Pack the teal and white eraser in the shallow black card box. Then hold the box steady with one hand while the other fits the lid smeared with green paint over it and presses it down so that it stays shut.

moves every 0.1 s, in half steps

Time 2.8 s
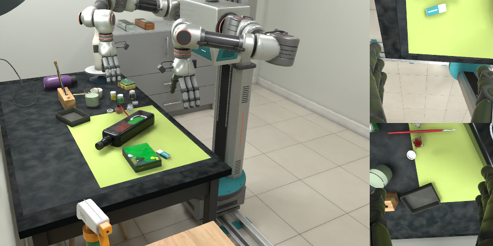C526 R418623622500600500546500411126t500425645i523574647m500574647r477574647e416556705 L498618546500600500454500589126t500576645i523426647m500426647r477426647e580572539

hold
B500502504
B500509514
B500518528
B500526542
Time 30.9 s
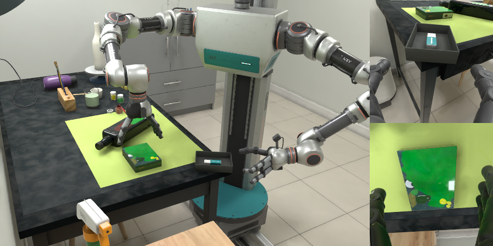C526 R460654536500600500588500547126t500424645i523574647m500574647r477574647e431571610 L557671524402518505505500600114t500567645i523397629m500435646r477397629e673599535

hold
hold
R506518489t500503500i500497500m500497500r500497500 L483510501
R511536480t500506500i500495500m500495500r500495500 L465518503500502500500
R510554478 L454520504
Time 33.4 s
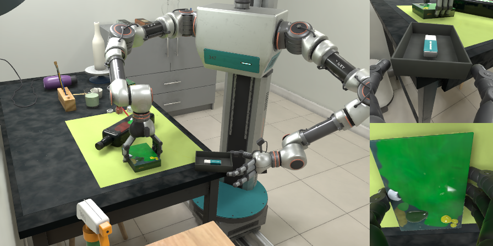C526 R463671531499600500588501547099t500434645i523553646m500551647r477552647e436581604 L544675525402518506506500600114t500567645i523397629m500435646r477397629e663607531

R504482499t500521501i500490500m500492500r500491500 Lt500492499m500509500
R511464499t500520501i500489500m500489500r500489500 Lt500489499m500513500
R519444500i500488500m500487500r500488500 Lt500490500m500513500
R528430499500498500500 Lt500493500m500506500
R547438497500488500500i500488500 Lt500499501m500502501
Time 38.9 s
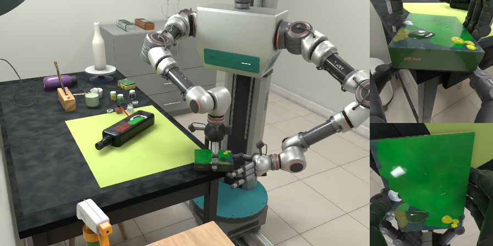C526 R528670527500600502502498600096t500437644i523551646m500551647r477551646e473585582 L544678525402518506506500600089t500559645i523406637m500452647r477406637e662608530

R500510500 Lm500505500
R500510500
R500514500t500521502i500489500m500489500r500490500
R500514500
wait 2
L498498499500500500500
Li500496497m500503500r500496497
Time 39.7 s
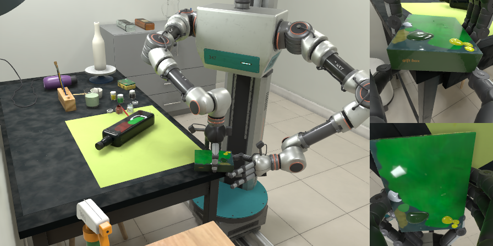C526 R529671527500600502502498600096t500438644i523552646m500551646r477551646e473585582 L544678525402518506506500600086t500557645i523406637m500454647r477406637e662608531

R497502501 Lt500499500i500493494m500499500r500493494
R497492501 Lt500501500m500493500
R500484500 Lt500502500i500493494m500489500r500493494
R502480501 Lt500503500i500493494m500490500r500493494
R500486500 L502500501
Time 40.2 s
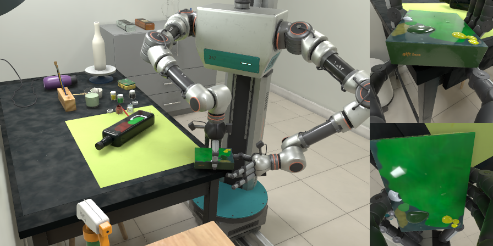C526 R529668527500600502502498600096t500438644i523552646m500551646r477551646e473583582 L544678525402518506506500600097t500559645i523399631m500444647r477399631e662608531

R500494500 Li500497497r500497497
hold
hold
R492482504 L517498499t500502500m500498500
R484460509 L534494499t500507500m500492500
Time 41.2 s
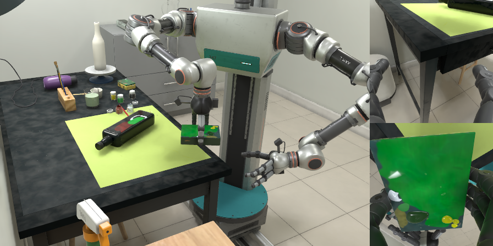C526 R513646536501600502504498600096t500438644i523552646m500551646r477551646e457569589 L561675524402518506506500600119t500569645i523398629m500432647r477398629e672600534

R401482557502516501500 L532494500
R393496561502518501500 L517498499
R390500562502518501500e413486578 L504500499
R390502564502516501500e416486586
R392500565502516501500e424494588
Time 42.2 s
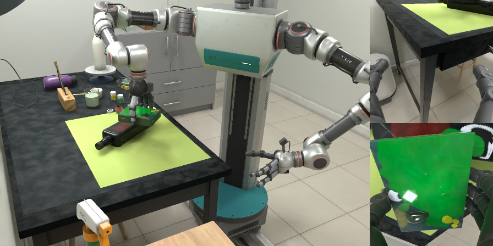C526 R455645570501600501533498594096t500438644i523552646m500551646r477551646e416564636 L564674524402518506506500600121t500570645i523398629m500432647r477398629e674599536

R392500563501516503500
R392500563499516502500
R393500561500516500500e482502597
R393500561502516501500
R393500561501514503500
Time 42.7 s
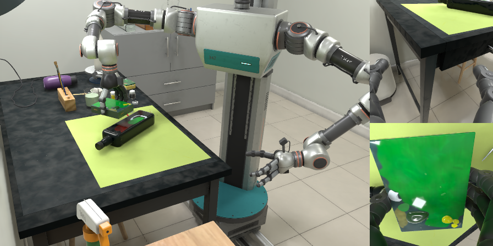C526 R428645586501600501546498589096t500438644i523552646m500551646r477551646e409566663 L564674524402518506506500600121t500570645i523398629m500432647r477398629e674599536

R392500563501514503500
R392500563499516502500
R393500561499516502500
R395502562501516503500e506504553
R400504559502518501500
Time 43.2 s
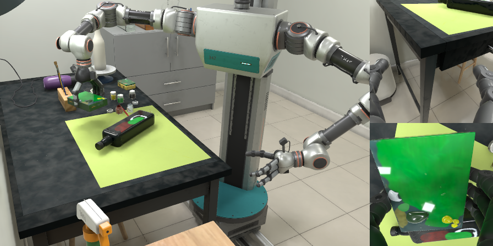C526 R395646605501600501560499580096t500438644i523552646m500551646r477551646e410570683 L564674524402518506506500600121t500570645i523398629m500432647r477398629e674599536

R406510553500518500500
R422532543502510501500
R440556535504504499500
R459572522
R475576511503500499500
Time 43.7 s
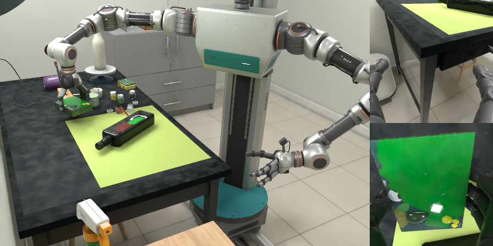C526 R379657614503600503565496576096t500438644i523552646m500551646r477551646e410574685 L564674524402518506506500600121t500570645i523398629m500432647r477398629e674599536

R487564506503500499500
R494548504
R497536503500500500500
R499528502
R500516500
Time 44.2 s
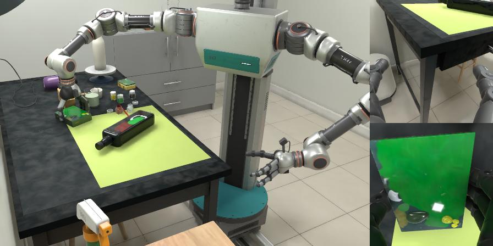C526 R377670615504600504565494576096t500438644i523552646m500551646r477551646e409579681 L564674524402518506506500600121t500570645i523398629m500432647r477398629e674599536

hold
hold
Rt500511501i500495500m500494500r500495500
Rt500501500i500500501m500500501r500500501
R500500500t500499500i500501500m500501500r500501500
Rt500498500i500501500m500501500r500501500
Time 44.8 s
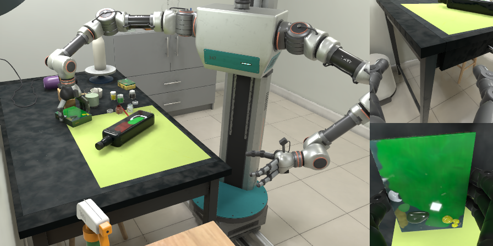C526 R377670615504600504565495576099t500436644i523553646m500553647r477553647e409579681 L564674524402518506506500600121t500570645i523398629m500432647r477398629e674599536

R501498498t500498500i500502500m500502500r500502500
R501496498t500498500i500503500m500503500r500503500
R500496500t500495500i500510500m500510500r500510500
R500494500t500494501i500513500m500513500r500513500
R500478500i500511500m500511500r500512500
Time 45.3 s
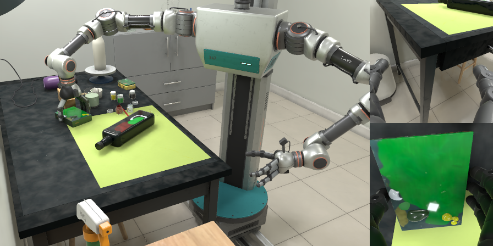C526 R377669615504600504565494576113t500431644i523562647m500562647r477562647e409579681 L564674524402518506506500600121t500570645i523398629m500432647r477398629e674599536

R500456500t500499501e499480510
R506432502r500502500
R511416506
R520412511
R529418514
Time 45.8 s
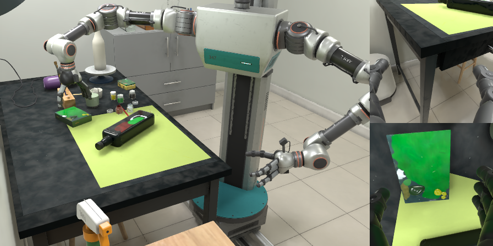C526 R379651617504600503565495576120t500430645i523568646m500568647r477568647e410573688 L564674524402518506506500600121t500570645i523398629m500432647r477398629e674598536

R525438515
R518458510
R509480505
hold
R500500500
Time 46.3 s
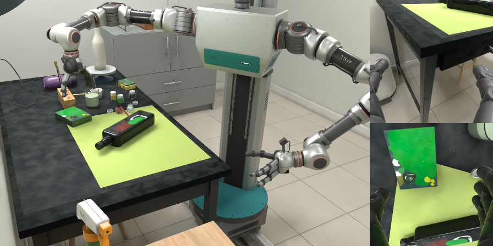C526 R383641619504600504565495576120t500430645i523568646m500568647r477568647e411572693 L564674524402518506506500600121t500570645i523398629m500432647r477398629e674598536

hold
hold
hold
hold
hold
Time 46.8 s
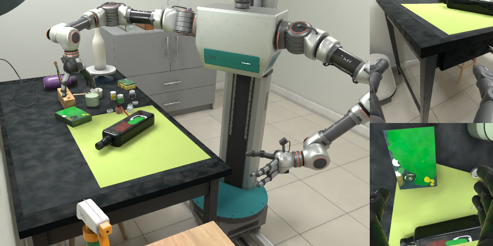C526 R383641619504600504565494576120t500430645i523568646m500568647r477568647e411572693 L564674524402518506506500600121t500570645i523398629m500432647r477398629e674598536

hold
hold
hold
hold
hold
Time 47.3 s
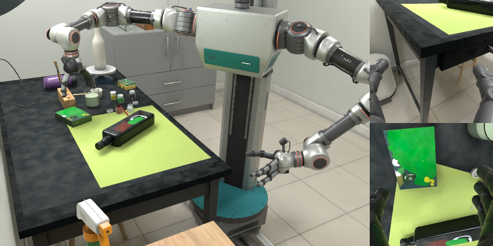C526 R383641619504600504565494576120t500430645i523568646m500568647r477568647e411572693 L564674524402518506506500600121t500570645i523398629m500432647r477398629e674598536

done
